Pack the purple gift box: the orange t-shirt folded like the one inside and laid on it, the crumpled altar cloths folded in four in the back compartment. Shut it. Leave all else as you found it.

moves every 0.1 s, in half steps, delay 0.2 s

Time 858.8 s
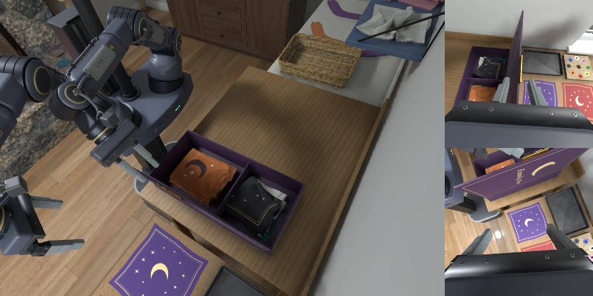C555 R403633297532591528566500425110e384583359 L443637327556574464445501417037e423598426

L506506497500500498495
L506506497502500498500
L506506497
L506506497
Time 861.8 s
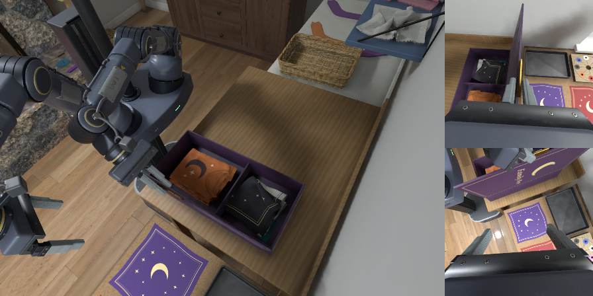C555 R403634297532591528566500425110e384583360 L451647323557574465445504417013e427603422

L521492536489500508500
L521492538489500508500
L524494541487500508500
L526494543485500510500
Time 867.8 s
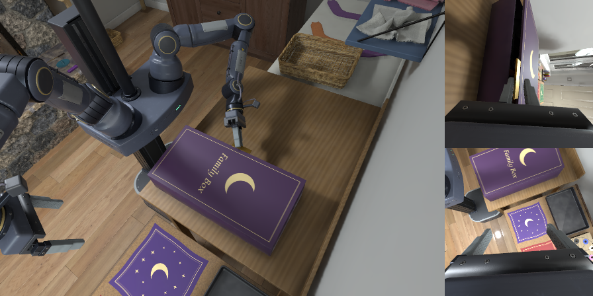C555 R403633297532591528566500425110e385583359 L495705390506541409473413459019e506662518

hold
L498500502
L498504502
L498508502e496518503
L498510502e494524503
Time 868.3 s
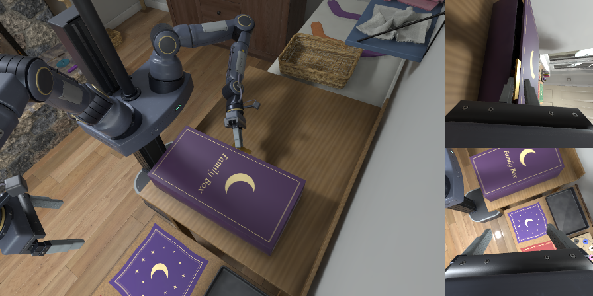C555 R403633297532591528566500425110e385583359 L495706390506541409473413459019e505663518

L498508500e496520503
L498508500e496518503
L498508500e496518501
L498506502e496514501
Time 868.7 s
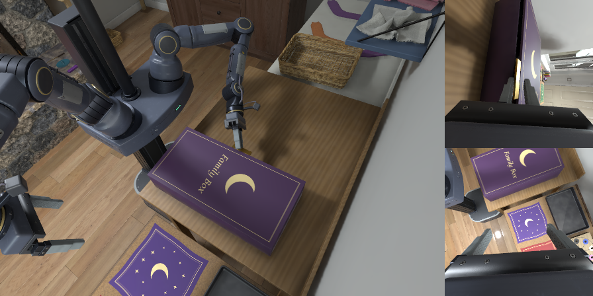C555 R403633297532591528566500425110e385583359 L495708390506541409473413459019e504668519

L498506502e496514501
L500506500e496514501
L500506500e496516501
L498506500e496514501
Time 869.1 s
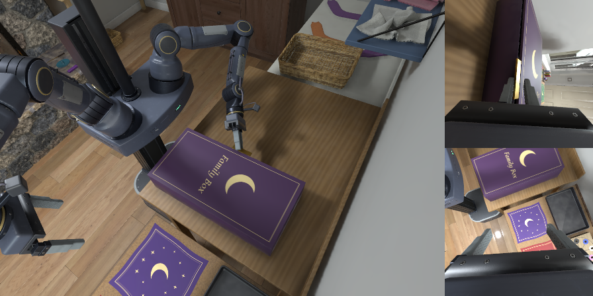C555 R403633297532591528566500425110e385583359 L495710390506541409473413459019e503671520

L498506502e496514501
L498504502e496512499
L498506502e496512501
L498504500e496512501
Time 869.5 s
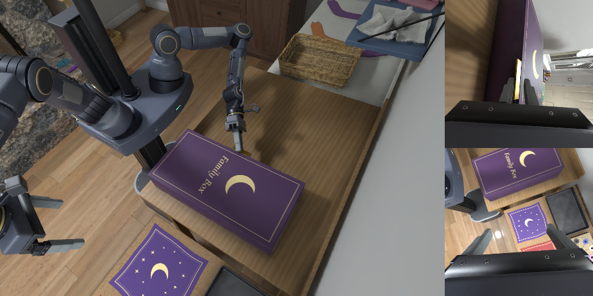C555 R403633297532591528566500425110e385583359 L495711390505541409473413459019e502674520

L498504502e494516501
L500504502e494516503
L500506502e494516501
L500508502e496512499
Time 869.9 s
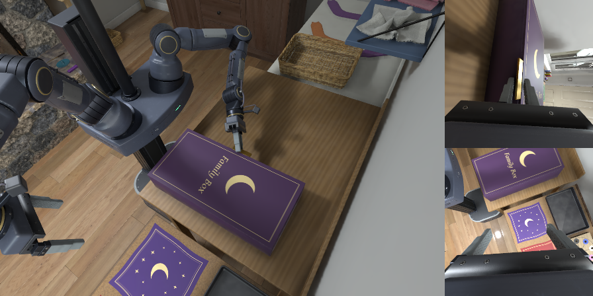C555 R403633297532591528566500425110e385583359 L495712390505541409473412460020e501677521

L500498502e504492497
Le506488497
hold
hold
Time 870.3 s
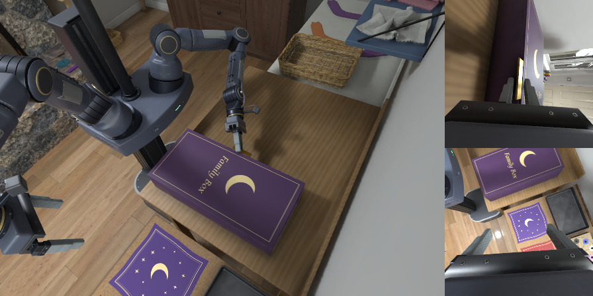C555 R403633297532591528566500425110e385583359 L495712390506540409474412460019e501677521

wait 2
L499500504500500500503
L497498508500500500508
L498498514
L498496518500500500513
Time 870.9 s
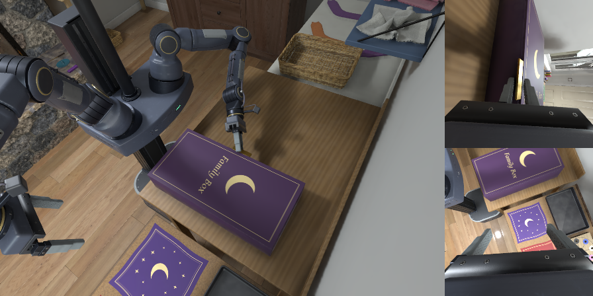C555 R403633297532591528566500425110e385583359 L495712390506541409474412460019e501677521

L501494522
L501492524500500500507
L500490530
L501486534500502500513
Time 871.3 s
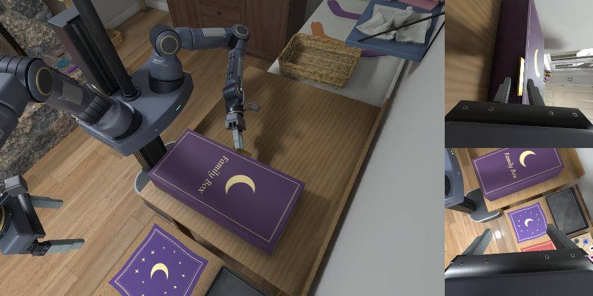C555 R403633297532591528566500425110e385583359 L495712394506541409474412459038e500675525

L501482540504502497500
L502476546508502497516
L503466552510502497500
L506456560509504495517
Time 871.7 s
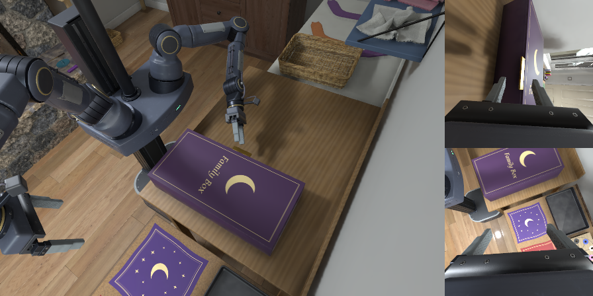C555 R403633297532591528566500425110e385583359 L496709401505542410473414458059e499665532

L506450562509504495500
L506448562511504494510
L504446558511504494500
L503448554511504494507
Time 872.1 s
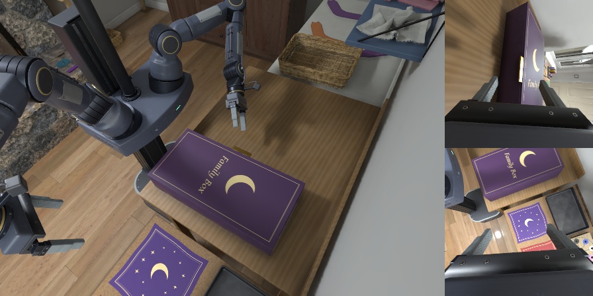C555 R403633297532591528566500425110e385583359 L497699414505549413469418453090e496637538

L505450552512504496500
L504452548512504496506e429350455
L506452544511502494500e426380458
L503456540511502494505e428406463
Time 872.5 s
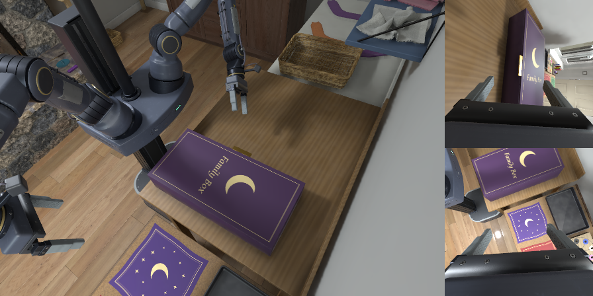C555 R403633297532591528566500425110e385583359 L499689425504556417465423447105e483603532

L503460536510502497500
L502466530508502497500
L500480518
L499492506502502500500
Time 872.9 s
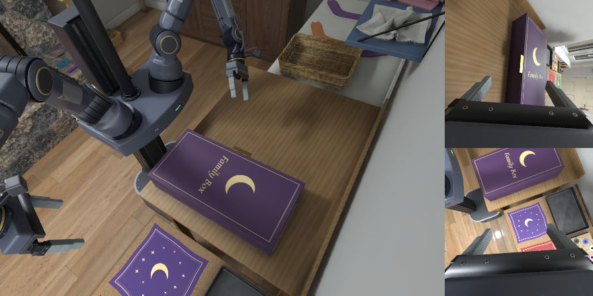C555 R403633297532591528566500425110e385583359 L499680433505562421462428442110e469586525

hold
hold
hold
hold
